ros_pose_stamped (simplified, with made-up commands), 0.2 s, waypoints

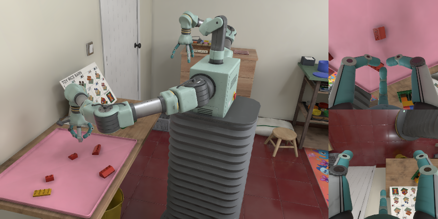R 327 -427 331, 0 0 -100, 35 94 0, 142, tips 0 -82 147, 71 41 147, -71 41 147. L 550 350 81, 0 -1 -100, 100 8 0, 16, tips 0 16 132, 14 -8 132, -14 -8 132. Base. Camera -251 1230 777, 36 -83 -42, -91 -41 3
right_pose: {position: {x: 0.3272, y: -0.4274, z: 0.3312}, orientation: {x: 0.178, y: 0.984, z: -0.002, w: 0.000}}
right_gripper: {position: 0.1421}
right_thumb: {thumb_x: 0.0000, thumb_y: -0.0818, thumb_z: 0.1467}
right_index: {index_x: 0.0707, index_y: 0.0408, index_z: 0.1467}
right_middle: {middle_x: -0.0707, middle_y: 0.0408, middle_z: 0.1467}
left_pose: {position: {x: 0.5496, y: 0.3499, z: 0.0810}, orientation: {x: 0.678, y: 0.735, z: -0.003, w: 0.001}}
left_gripper: {position: 0.0160}
left_thumb: {thumb_x: 0.0000, thumb_y: 0.0162, thumb_z: 0.1325}
left_index: {index_x: 0.0140, index_y: -0.0078, index_z: 0.1322}
left_middle: {middle_x: -0.0137, middle_y: -0.0080, middle_z: 0.1322}
base: {forward: 0.0000, left: 0.0000, turn_left: 0.000}

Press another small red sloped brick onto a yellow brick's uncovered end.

right_pose: {position: {x: 0.3272, y: -0.4271, z: 0.3314}, orientation: {x: 0.178, y: 0.984, z: -0.002, w: 0.000}}
left_pose: {position: {x: 0.5520, y: 0.3940, z: 0.0599}, orientation: {x: 0.611, y: 0.791, z: 0.001, w: -0.001}}
left_gripper: {position: 0.0164}
left_thumb: {thumb_x: 0.0000, thumb_y: 0.0162, thumb_z: 0.1323}
left_index: {index_x: 0.0142, index_y: -0.0077, index_z: 0.1321}
left_middle: {middle_x: -0.0139, middle_y: -0.0080, middle_z: 0.1322}
base: {forward: 0.0000, left: 0.0001, turn_left: 0.000}
